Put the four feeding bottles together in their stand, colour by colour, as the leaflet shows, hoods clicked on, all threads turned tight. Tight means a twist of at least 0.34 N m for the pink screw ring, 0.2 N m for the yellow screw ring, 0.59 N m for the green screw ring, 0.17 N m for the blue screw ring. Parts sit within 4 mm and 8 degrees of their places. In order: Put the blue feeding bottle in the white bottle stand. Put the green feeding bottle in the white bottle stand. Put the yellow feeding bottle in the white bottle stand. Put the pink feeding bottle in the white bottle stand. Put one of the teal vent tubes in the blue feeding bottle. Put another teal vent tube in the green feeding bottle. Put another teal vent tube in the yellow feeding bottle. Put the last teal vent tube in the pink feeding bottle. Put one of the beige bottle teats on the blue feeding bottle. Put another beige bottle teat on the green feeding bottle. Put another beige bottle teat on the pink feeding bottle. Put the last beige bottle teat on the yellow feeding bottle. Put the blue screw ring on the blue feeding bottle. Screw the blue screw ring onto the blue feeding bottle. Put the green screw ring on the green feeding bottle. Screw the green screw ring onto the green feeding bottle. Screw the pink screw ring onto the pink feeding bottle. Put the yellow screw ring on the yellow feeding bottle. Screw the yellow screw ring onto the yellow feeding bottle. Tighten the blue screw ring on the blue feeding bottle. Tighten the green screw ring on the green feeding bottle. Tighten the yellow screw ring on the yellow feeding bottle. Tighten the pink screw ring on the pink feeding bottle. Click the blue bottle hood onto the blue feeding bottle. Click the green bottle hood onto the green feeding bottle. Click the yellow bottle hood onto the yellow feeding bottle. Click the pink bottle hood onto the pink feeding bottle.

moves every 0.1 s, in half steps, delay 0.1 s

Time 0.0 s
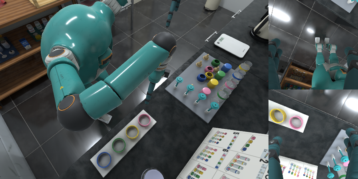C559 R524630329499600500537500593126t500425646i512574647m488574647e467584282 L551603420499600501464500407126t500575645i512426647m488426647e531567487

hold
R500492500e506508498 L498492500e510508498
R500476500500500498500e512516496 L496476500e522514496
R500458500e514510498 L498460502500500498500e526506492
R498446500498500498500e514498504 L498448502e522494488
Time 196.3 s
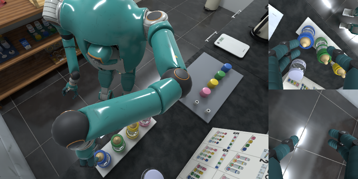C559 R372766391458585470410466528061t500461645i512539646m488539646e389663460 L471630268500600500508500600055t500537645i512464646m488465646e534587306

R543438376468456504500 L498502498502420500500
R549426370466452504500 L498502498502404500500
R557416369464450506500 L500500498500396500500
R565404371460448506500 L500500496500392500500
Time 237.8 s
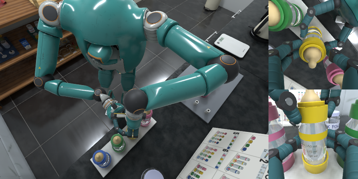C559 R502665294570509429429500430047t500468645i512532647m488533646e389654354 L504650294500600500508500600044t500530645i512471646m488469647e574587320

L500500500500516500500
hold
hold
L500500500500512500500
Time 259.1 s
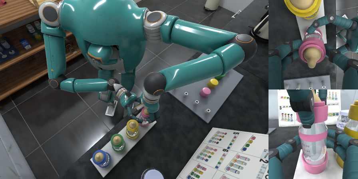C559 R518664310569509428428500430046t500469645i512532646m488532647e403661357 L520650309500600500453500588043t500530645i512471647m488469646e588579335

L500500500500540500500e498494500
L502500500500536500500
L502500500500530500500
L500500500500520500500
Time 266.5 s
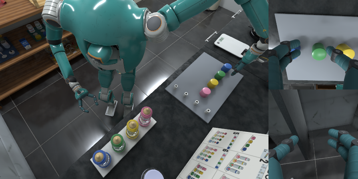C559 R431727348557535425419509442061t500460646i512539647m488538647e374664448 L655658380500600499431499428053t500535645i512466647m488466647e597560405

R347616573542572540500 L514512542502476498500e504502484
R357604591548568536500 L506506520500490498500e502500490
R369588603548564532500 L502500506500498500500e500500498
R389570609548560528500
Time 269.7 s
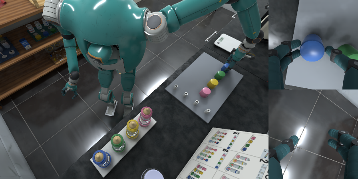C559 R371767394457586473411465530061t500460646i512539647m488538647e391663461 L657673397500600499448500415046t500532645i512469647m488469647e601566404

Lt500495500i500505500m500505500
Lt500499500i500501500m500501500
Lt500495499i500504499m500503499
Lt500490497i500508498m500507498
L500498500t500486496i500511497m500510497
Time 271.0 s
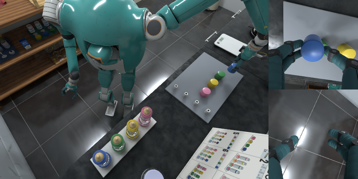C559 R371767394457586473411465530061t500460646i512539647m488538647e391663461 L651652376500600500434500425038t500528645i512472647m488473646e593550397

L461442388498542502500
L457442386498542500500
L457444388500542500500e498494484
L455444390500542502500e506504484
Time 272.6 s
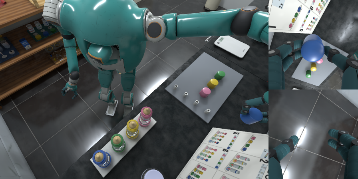C559 R371767394457586473411465530061t500460646i512539647m488538647e391663461 L603610289500600500407500538038t500528645i512473647m488473646e602577359

L395498439500538498500e463518422
L388502445500540498500e459506434
L380508449500542500500e455502436
R500498498 L378512455498542502500e456492444
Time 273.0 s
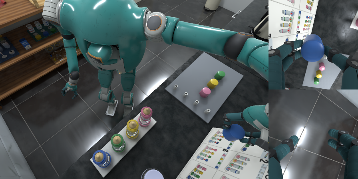C559 R371767394457586473411465530061t500460646i512539647m488538647e391663461 L581610276501600500421500562038t500528645i512473647m488473646e594584341

L372520463498544500500e456484452
L372520471498542500500e454480456
L370522477500542500500e448490452
L370520483500542502500e444492452
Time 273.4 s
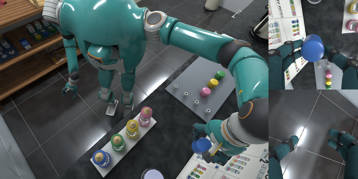C559 R371767394457586473411465530061t500460646i512539647m488538647e391663461 L550614266501600500449501586038t500528645i512473647m488473646e581581327

L372522489500542502500e440502453
L372518493498542502500e434508453
L370522495500542500500e428514455
L368524499500542500500e418510455
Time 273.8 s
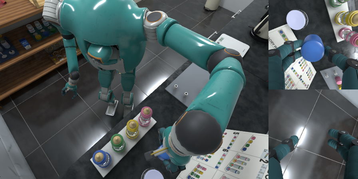C559 R371767394457586473411465530061t500460646i512539647m488538647e391663461 L522619264500600500479500598038t500528645i512473647m488473646e566582316

L370522501500542500500
L370520503498542502500
L372526505500540502500
L382520505500538500500
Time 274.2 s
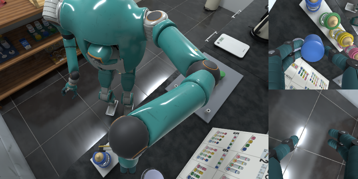C559 R371767394457586473411465530061t500460646i512539647m488538647e391663461 L496624263501600500507500600038t500528645i512473647m488473646e551584310

L396518507500532500500
L426516505498522500500
L460510502498514502500
L484504500
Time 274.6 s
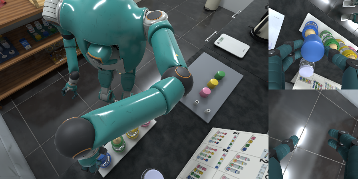C559 R371767394457586473411465530061t500460646i512539647m488538647e391663461 L474628264501600500531500595038t500528645i512473647m488473646e533585306

hold
L500500500
hold
L500504500t500482494i500515496m500513497
L500516496t500472488i500523492m500521493
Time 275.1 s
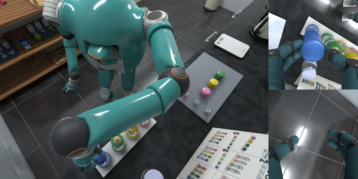C559 R371767394457586473411465530061t500460646i512539647m488538647e391663461 L472628264500600500533500594038t500528645i512473647m488473646e532586306

L502530492500500502500t500468486i500526491m500524492
L502542494i500526490m500525491
L500544498m500525492
L500534500
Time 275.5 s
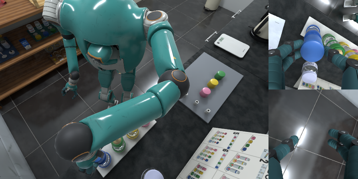C559 R371767394457586473411465530061t500460646i512539647m488538647e391663461 L472634263499600500533501594037t500527645i512473646m488473646e532589306

L500522500
L500518500
L500518500
L500522500
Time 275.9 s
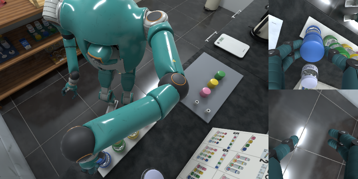C559 R371767394457586473411465530061t500460646i512539647m488538647e391663461 L472639263499600499533501594038t500527645i512472646m488472646e533592305

L500524500
L502524500
L500520500
L500508500
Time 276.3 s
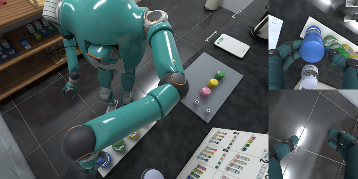C559 R371767394457586473411465530061t500460646i512539647m488538647e391663461 L472640263498600499533502594038t500527645i512472646m488472646e533592305

L500498500
L500490500
L500486500
L500488500
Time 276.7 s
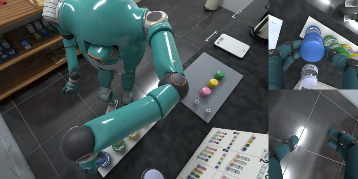C559 R371767394457586473411465530061t500460646i512539647m488538647e391663461 L472639263499600500533501594038t500527645i512472646m488472646e533591305

hold
L500498500502500500500
hold
hold
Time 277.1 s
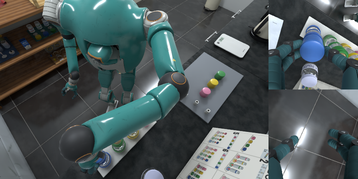C559 R371767394457586473411465530061t500460646i512539647m488538647e391663461 L472638263499600500533500594038t500527645i512472646m488472646e533591305

hold
L500510500
L500516500
L500512500
L500504500
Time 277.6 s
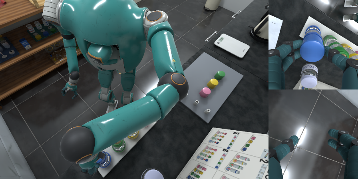C559 R371767394457586473411465530061t500460646i512539647m488538647e391663461 L472640263499600500533500594038t500527645i512472646m488472646e533592305

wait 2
Lt500483495i500514497m500514497
L500500500t500500501i500501500m500501500
Lt500501500i500499500m500499500
L500496500t500502500i500497500m500497500
L500482500t500502499i500497500m500496500
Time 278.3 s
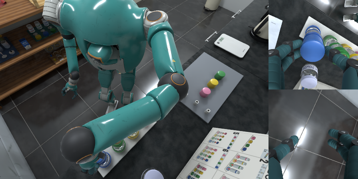C559 R371767394457586473411465530061t500460646i512539647m488538647e391663461 L472639263499600500533500594043t500530645i512470647m488471647e533591305

L502468502t500504500i500495500m500495500
L514458506500498500500t500505500i500497500
L530456514500494500500
L562472527500486500500m500499500
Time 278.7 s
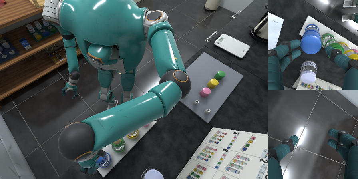C559 R371767394457586473411465530061t500460646i512539647m488538647e391663461 L475631264499600500531500595052t500535645i512466647m488466647e536587306

L594494543500478500500
L614508551500468500500
L620510555502460500500
L623512557502456500500
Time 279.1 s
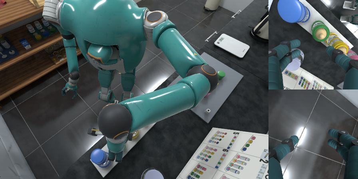C559 R371767394457586473411465530061t500460646i512539647m488538647e391663461 L499631275499600499509501600053t500536645i512466647m488466647e562588313

L620512555502456500500
L620516555502456500500
L622518555502456500500
L620520555502458498500
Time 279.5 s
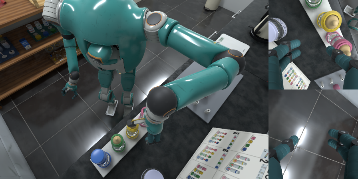C559 R371767394457586473411465530061t500460646i512539647m488538647e391663461 L522634287499600499479501598053t500536645i512466647m488466647e581587325

L620522555502458498500
L618524555502458500500
L622524555502456500500
L622522555502456500500
